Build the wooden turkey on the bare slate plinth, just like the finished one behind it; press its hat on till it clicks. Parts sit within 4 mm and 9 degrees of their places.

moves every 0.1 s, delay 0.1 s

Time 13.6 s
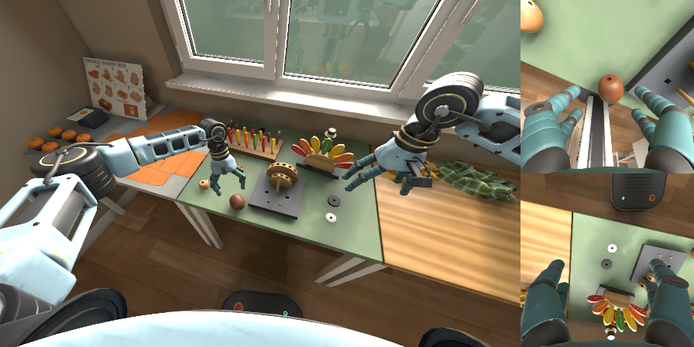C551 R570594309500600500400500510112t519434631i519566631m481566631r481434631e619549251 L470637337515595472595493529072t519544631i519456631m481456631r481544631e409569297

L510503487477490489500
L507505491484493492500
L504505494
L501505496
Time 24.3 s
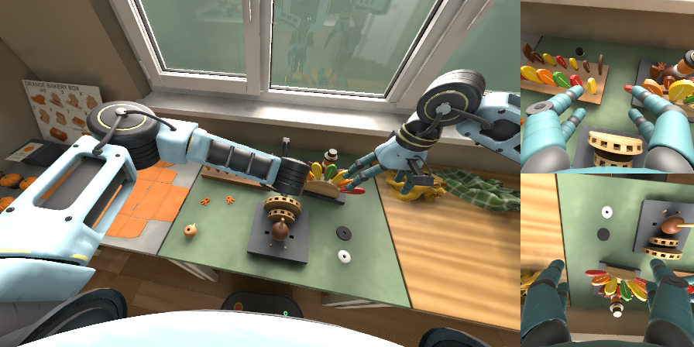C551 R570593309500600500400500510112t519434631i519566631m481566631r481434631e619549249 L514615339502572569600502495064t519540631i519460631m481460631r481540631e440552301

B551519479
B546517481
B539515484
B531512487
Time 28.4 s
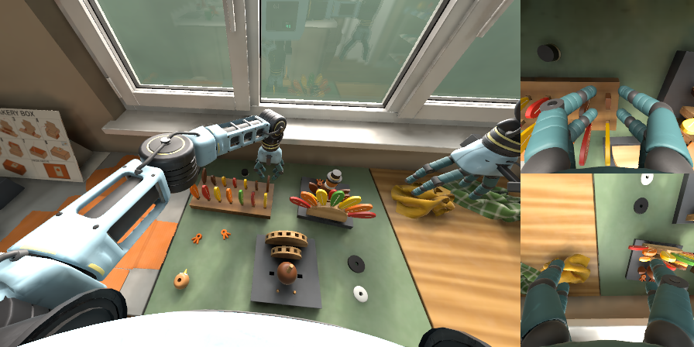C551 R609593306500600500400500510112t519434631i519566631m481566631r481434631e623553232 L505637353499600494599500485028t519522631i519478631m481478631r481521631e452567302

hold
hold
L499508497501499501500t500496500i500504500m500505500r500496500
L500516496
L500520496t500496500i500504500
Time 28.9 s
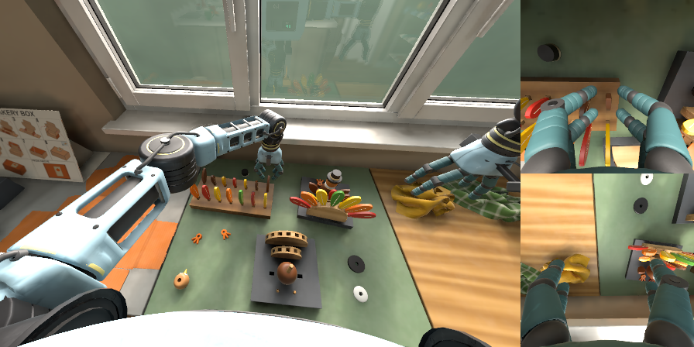C551 R609593306500600500400500510112t519434631i519566631m481566631r481434631e623553232 L505638353499600494599500485025t519520631i519480631m481480631r481520631e452567302

L500518497t500496500i500504500m500505500r500496500
L499512498t500496500i500504500m500505500r500496500
Lt500496500i500504500
Lt500496500i500504500m500505500r500496500
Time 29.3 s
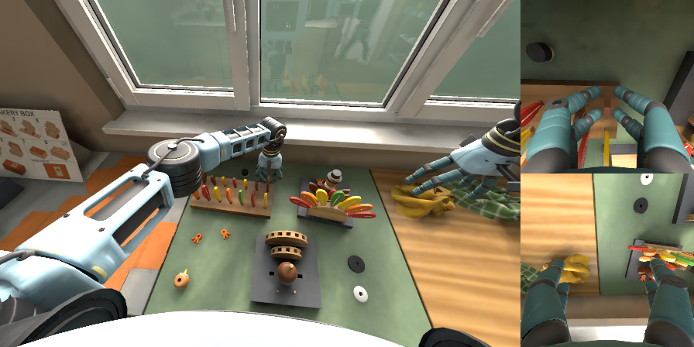C551 R609593306500600500400500510112t519434631i519566631m481566631r481434631e623553232 L505643352498600494599501486015t519515631i519484631m481486631r481515631e454569301

Lt500496500i500504500m500505500r500496500
Lt500496500i500504500
Lt500496500i500504500m500505500r500496500
Lt500496500i500504500m500499500r500501500
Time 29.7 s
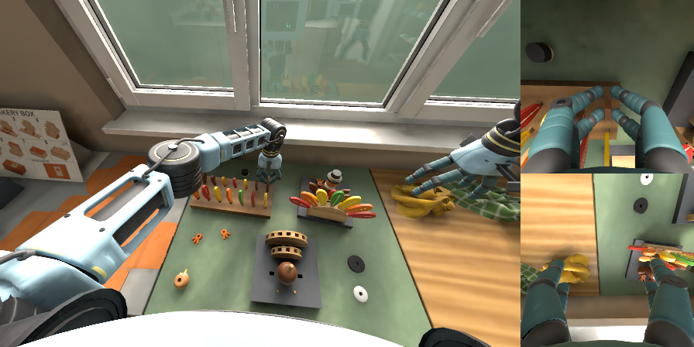C551 R609593306500600500400500510112t519434631i519566631m481566631r481434631e623553232 L505643352498600494599501486004t519510631i519489631m481490631r481512631e454570301

Lt500496500i500504500m500499500
Lt500496500i500504500
Li500504500
Lt500497498i500506497m500508497r500493498
Lt500496498i500506497m500509497r500492498
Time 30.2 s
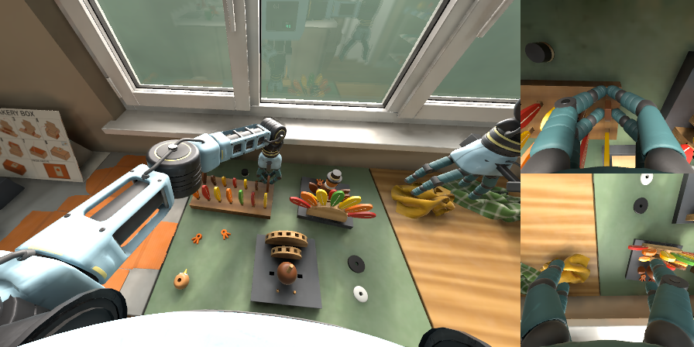C551 R609593306500600500400500510112t519434631i519566631m481566631r481434631e623553232 L505643352498600494599501486000t519506631i519492631m481489631r481514631e454570301

Lt500497499i500505498m500507498r500494499
hold
L499498499
L499492499
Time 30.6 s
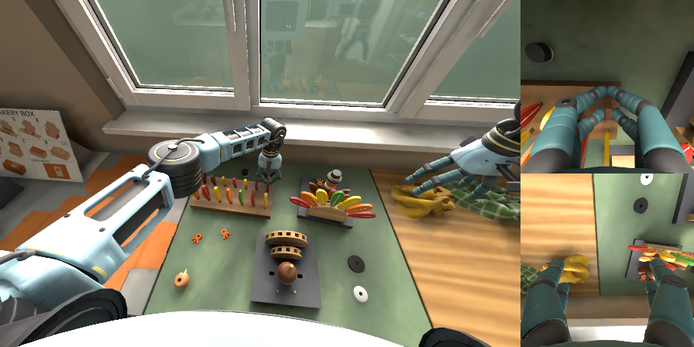C551 R609593306500600500400500510112t519434631i519566631m481566631r481434631e623553232 L505643352498600494599501486000t519506631i519493631m481491631r481512631e454570301

L499482499
L499464500501501500500
L499449499501503500500i500504498
L501444494500508500500t500498499
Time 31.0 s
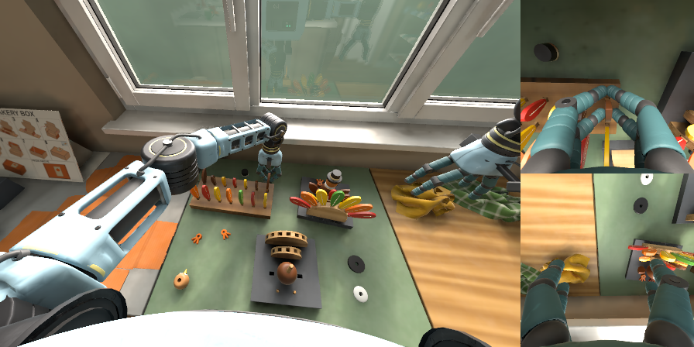C551 R609593306500600500400500510112t519434631i519566631m481566631r481434631e623553232 L505637352498600495599501485000t519506631i519493631m481491631r481512631e453568302

L504448485500512500500
L511458465500520500500
L517467445501528500500
L523476427501534499500
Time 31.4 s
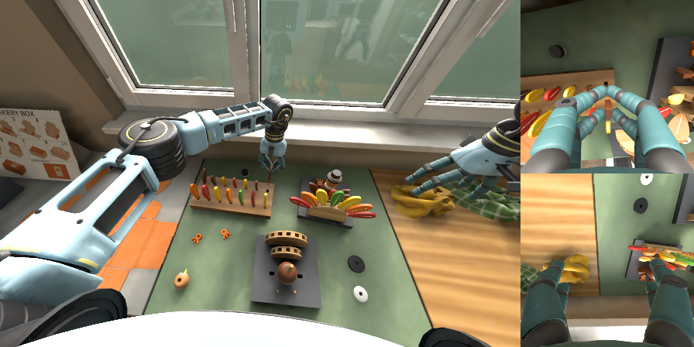C551 R609593306500600500400500510112t519434631i519566631m481566631r481434631e623553232 L508622347498600496596501472000t519506631i519493631m481491631r481512631e448560304

L526482416500538499500
L528488410500539499500
L529491409500539499500
L529493408500539499500
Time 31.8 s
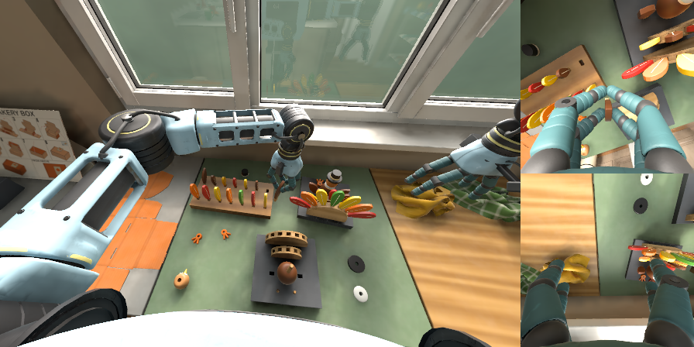C551 R609593306500600500400500510112t519434631i519566631m481566631r481434631e623553232 L517616319497600499574502433000t519506631i519493631m481491631r481512631e443555305

L529494408499539499500
L529497408499540499500
L529500408499540499500i500503498
L528505411499540499500
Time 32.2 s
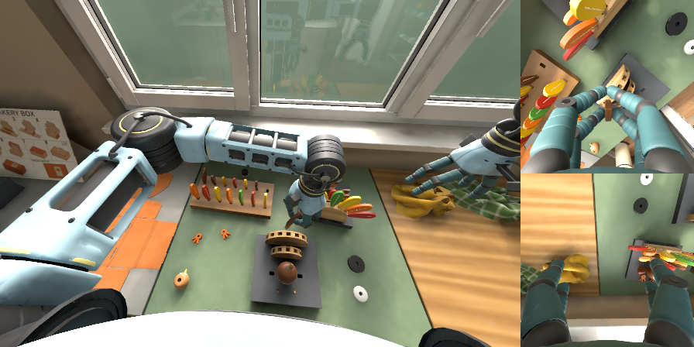C551 R609593306500600500400500510112t519434631i519566631m481566631r481434631e623553232 L525615295498600501546502411000t519506631i519493631m481491631r481512631e449554304

L526512416499538498500
L521524432499534498500
L515535450499527498500
L508545470499520499500
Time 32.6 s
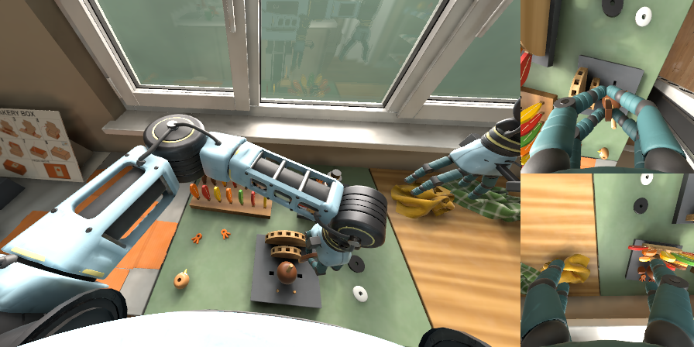C551 R609593306500600500400500510112t519434631i519566631m481566631r481434631e623553232 L533619271499600501508501400000t519506631i519492630m481491631r481512631e461556301

L504550485499514499500
L501544494499509499500
L499534497
L499521498
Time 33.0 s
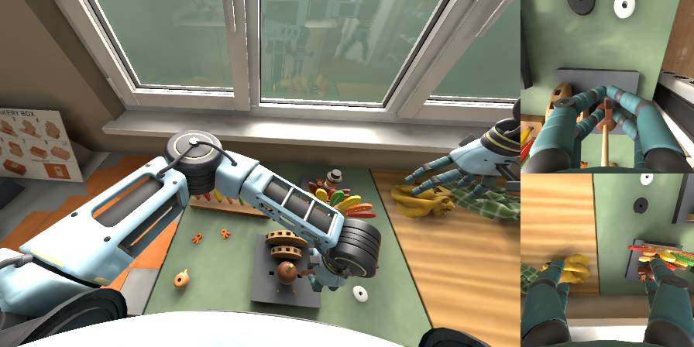C551 R609593306500600500400500510112t519434631i519566631m481566631r481434631e623553232 L534635266499600500492500400000t519506631i519492630m481491631r481512631e467563298

L499512499
L499506499
L499503499
hold
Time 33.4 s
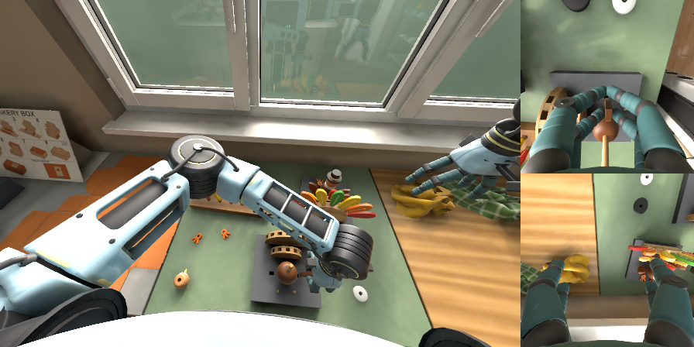C551 R609593306500600500400500510112t519434631i519566631m481566631r481434631e623553232 L534638266500600500492500400000t519506631i519492630m481491631r481512631e467565298

L499501499
hold
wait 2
L499501500500501500500
L498503501500502500500
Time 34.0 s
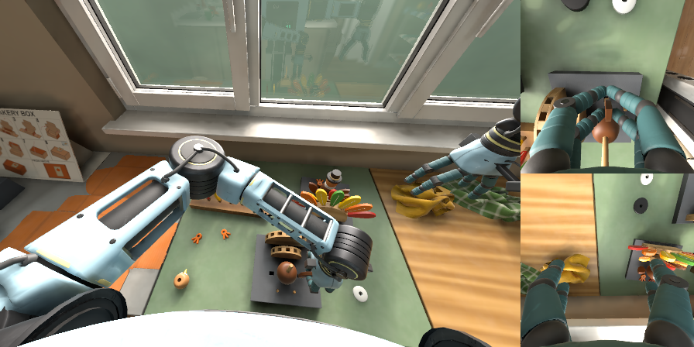C551 R609593306500600500400500510112t519434631i519566631m481566631r481434631e623553232 L534638266500600500492500400000t519506631i519492630m481491631r481512631e467565298

L498505501
L498505500
L499506499
L499507499
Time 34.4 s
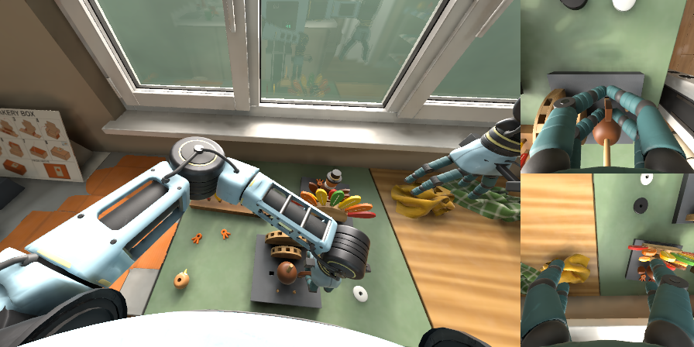C551 R609593306500600500400500510112t519434631i519566631m481566631r481434631e623553232 L534640266500600500490500401000t519506631i519492630m481491631r481512631e467566298

L499509500499500500500
L499510501498500500500
L499510501497500500500
L499509501
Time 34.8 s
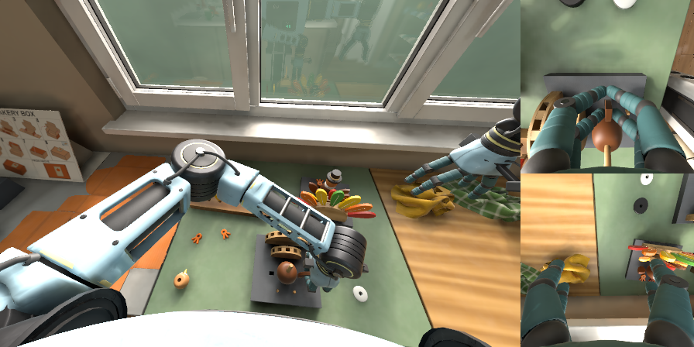C551 R609593306500600500400500510112t519434631i519566631m481566631r481434631e623553232 L534643267500600498490498401000t519506631i519492630m481491631r481512631e467567297

hold
L499503500499500500500
hold
hold
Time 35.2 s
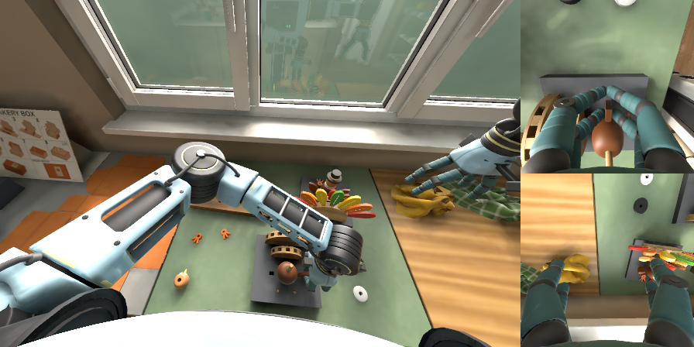C551 R609593306500600500400500510112t519434631i519566631m481566631r481434631e623553232 L534644267499600497490497401000t519506631i519492630m481491631r481512631e467568297

hold
L499500499t500499499m500505498
Lt500503500i500499500m500501499r500498499
L499499499t500511500i500491500m500493499r500505499
L499498499t500516501i500485501m500488500r500509500
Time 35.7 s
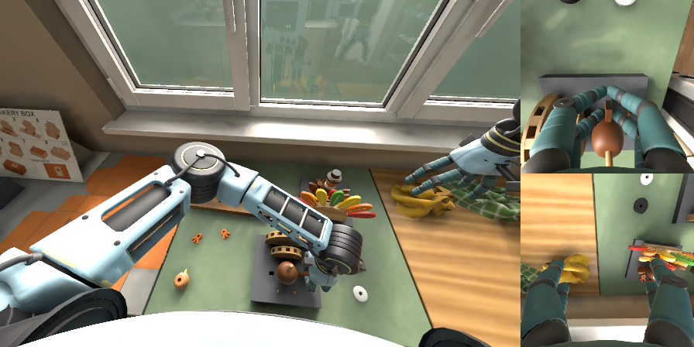C551 R609593306500600500400500510112t519434631i519566631m481566631r481434631e623553232 L534644267499600496490496401000t519508631i519492630m481490631r481513631e467568297

L499492499t500513500m500488500r500510500
L499483499500499500500r500506500
L499468500500495500500t500502500i500497500m500497500
L498455501500489500500m500499500
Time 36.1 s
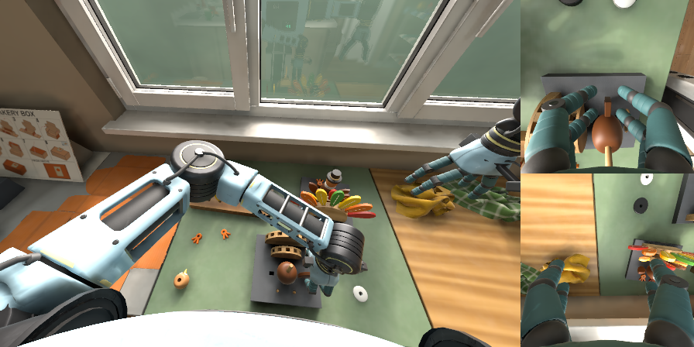C551 R609593306500600500400500510112t519434631i519566631m481566631r481434631e623553232 L534642267499600496490496401028t519522631i519478631m481478631r481522631e466567298

L493454505500480500500
L486460512501471500500
L476471522501461500500
L468480530501452500500
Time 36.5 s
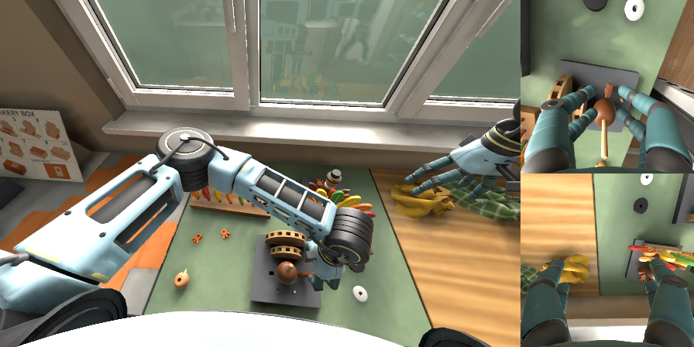C551 R609593306500600500400500510112t519434631i519566631m481566631r481434631e623553232 L532628269501600497512497401028t519522631i519478631m481478631r481522631e463562300

L462488536501446500500
L459493539501444500500
L457496540501443500500
L457497541501443500500
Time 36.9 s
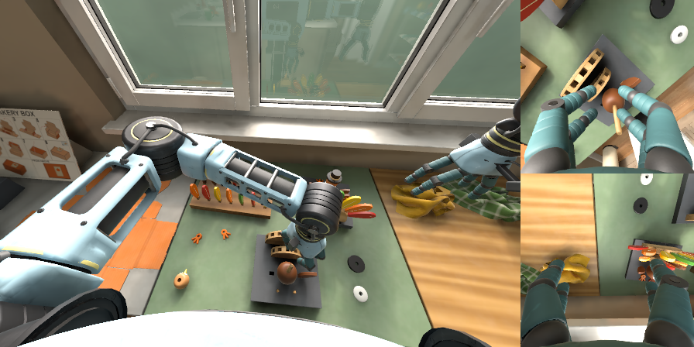C551 R609593306500600500400500510112t519434631i519566631m481566631r481434631e623553232 L521624280503600498563497422028t519522631i519478631m481478631r481522631e450559304

L456499541501442500500
L456500542501442501500
L456501542501443501500
L456502542501443501500
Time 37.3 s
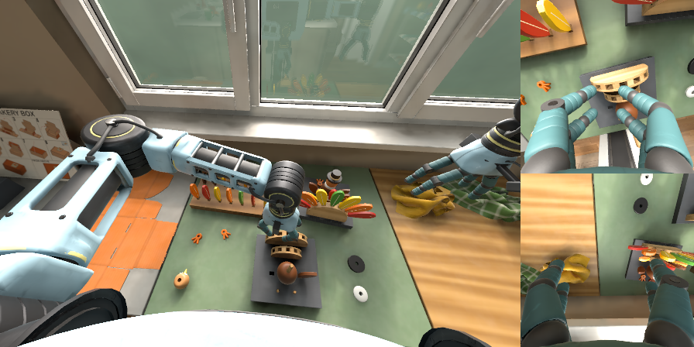C551 R609593306500600500400500510112t519434631i519566631m481566631r481434631e623553232 L508624293503600501596497473028t519522631i519478631m481478631r481522631e433558305

L456502542501443501500
L455502542501443501500
L455501543501443501500
L456501543501443502500
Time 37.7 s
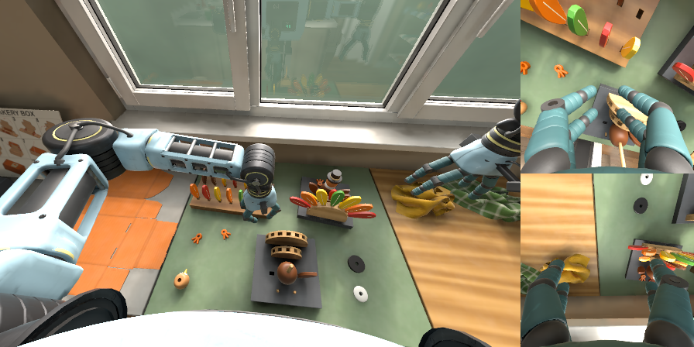C551 R609593306500600500400500510112t519434631i519566631m481566631r481434631e624553232 L493625308501600503592498540028t519522631i519478631m481478631r481522631e417559302

L456501543501442502500
L456502542501442502500
L456502542501442501500
L456502542501443501500
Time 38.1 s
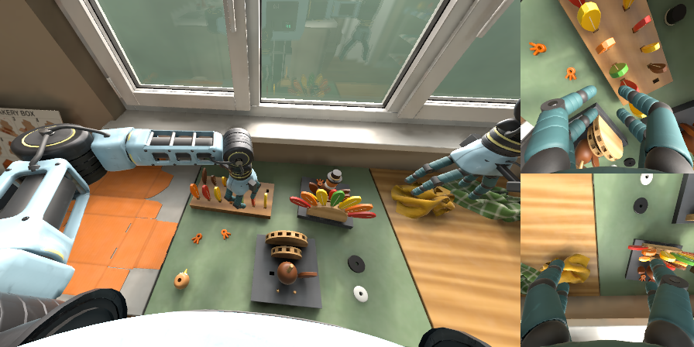C551 R609593306500600500400500510112t519434631i519566631m481566631r481434631e624553232 L482625320498600503558499581028t519522631i519478631m481478631r481522631e411559299

L456502543500443501500
L455502543500443501500
L455501543500443501500
L455501543500443502500
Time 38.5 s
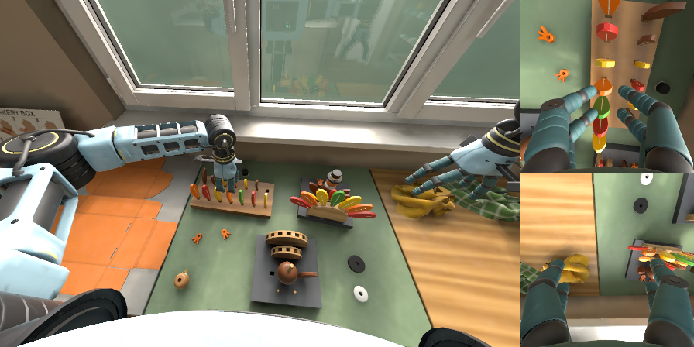C551 R609593306500600500400500510112t519434631i519566631m481566631r481434631e624553232 L467626336496600500493500600028t519522631i519478631m481478631r481522631e404560296

L455502542500443502500
L456503542500443501500
L457504542500443501500
L457504542500443501500
